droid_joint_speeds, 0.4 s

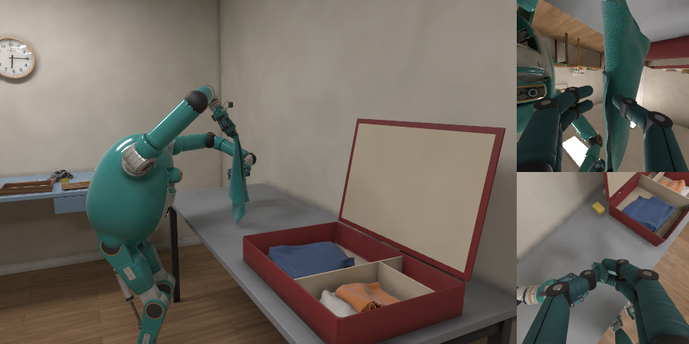R joints 148 39 -77 95 98 -108 -161, 441 -2 455, 54 -23 -81, -42 -91 -2, 0, tips 0 -5 142, 12 6 144, -12 6 144. L joints 93 71 -86 92 -4 66 -15, 449 89 231, -33 -91 -24, 94 -34 1, 27, tips 0 22 145, 12 -22 146, -12 -22 146. Torso joints 439. Base. Camera 464 -1794 608, 5 98 -18, 100 -5 0

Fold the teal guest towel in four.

[0.01, 0.00, 0.00, 0.00, 0.00, -0.01, 0.00, 1.00, 0.000, 0.000, 0.000, 0.000, 0.000, 0.000, 0.000, 0.000, 0.000, 0.01, -0.04, -0.01, 0.14, 0.00, -0.18, 0.00, 0.93, 0.000, -0.031, -0.010, 0.000, 0.023, -0.006, 0.000, 0.019, -0.006, -0.002, 0.000, 0.000, 0.000]
